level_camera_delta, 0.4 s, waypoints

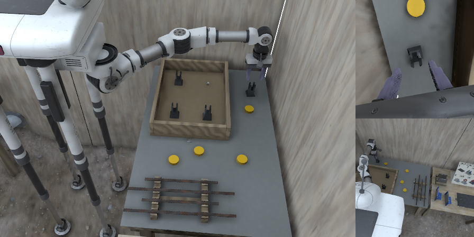R 375 961 1183, 0 100 0, -100 0 -3, 54. Base. Camera 1070, 1 73 69, 100 -1 0

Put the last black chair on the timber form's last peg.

R497577500500498500500 B500500500
